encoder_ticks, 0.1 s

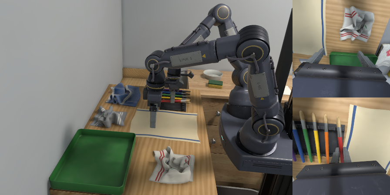R joints -9 29 5 109 -29 51 24, 424 -144 62, -1 0 -100, -16 99 0, 12. L joints -7 24 -1 88 -21 72 13, 486 224 174, 0 0 -100, 0 100 0, 110. Torso joints 485. Base. Camera 419 1105 706, 10 -88 -46, -99 -12 2
1946,2379,2108,3288,1718,2629,2327,12,1967,2317,2038,3044,1814,2870,2199,110,485,0,0,2048

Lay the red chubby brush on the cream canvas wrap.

1942,2404,2132,3263,1705,2639,2257,9,1967,2317,2038,3044,1814,2870,2199,110,485,0,0,2048
